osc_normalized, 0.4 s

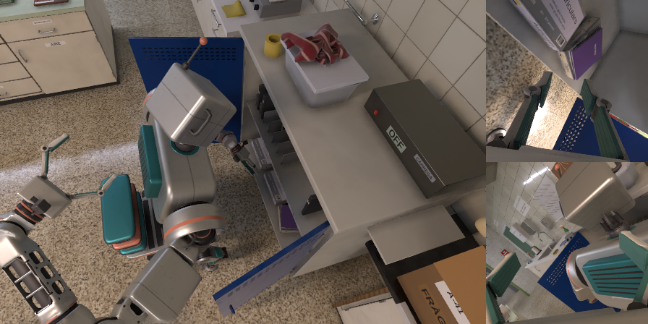R -89 -85 1123, 77 63 4, 55 -64 -53, 144. L 518 194 253, 45 -60 -66, 38 -54 75, 48. Camera 158 -598 1792, 17 49 -86, 96 -29 3

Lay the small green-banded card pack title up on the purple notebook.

[0.001, 0.002, 0.000, 0.000, 0.000, 0.000, -1.00, -0.046, 0.356, 0.217, 0.094, -0.378, -0.015, 0.41]
